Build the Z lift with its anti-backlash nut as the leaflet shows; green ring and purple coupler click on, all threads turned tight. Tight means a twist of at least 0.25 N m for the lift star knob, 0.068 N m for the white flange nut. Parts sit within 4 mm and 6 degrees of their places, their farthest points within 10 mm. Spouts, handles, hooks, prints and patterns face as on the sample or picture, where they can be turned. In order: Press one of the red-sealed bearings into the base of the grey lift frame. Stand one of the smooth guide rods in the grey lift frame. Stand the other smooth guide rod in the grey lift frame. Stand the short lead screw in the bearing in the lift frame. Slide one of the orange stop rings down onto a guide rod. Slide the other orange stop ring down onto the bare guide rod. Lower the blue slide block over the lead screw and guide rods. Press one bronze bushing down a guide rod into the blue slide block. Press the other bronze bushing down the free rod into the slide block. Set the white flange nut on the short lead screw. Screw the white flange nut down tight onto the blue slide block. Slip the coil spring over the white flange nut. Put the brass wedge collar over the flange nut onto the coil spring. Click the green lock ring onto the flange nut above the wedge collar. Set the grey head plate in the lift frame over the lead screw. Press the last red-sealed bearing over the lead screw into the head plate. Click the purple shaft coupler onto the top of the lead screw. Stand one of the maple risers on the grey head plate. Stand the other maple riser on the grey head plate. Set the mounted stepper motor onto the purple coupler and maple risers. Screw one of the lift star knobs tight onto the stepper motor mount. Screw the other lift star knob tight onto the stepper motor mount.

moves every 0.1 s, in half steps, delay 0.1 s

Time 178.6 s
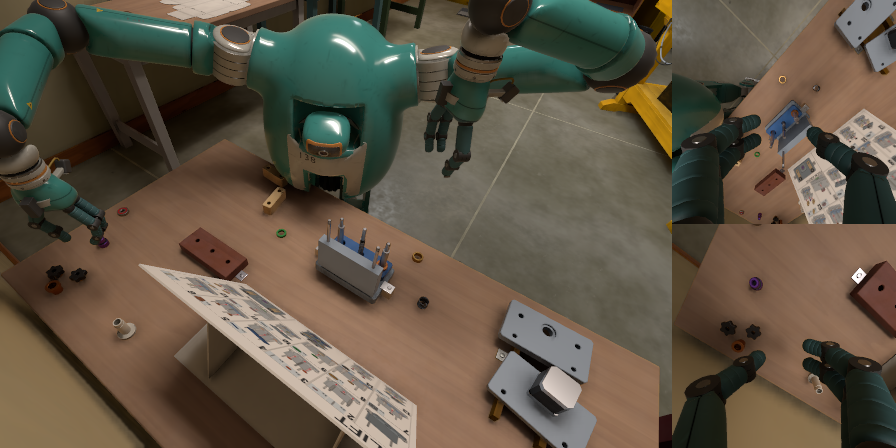C549 R378640351501600500600499503040t500471646i512528646m488528647e373568425 L556588368500600500511500401050t500534646i512467647m488467646e622554390

R428558466500538500500
R428556466498538500500
R432554467498536502500
R445544474498530502500
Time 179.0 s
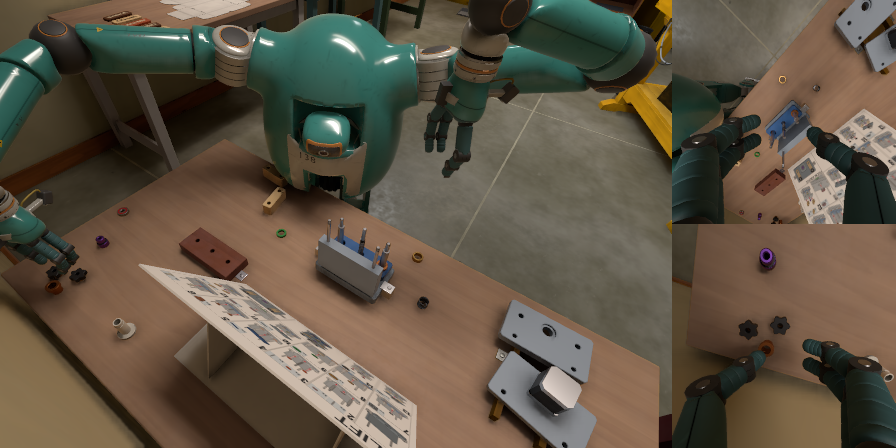C549 R364651345501600500597499477040t500471646i512528646m488528647e375573418 L556589368500600501511501401050t500534646i512467647m488467646e622554390

R460530480498522500500
R477516490500512500500
hold
hold
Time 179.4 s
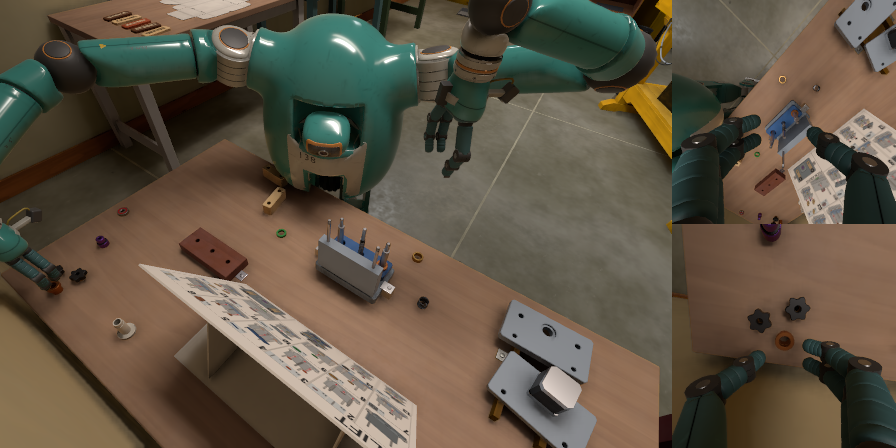C549 R357657342501600500593499464040t500471646i512528646m488528647e377579411 L556588368500600501511501401050t500534646i512467647m488467646e622554390

hold
hold
hold
R500522502
R498542504
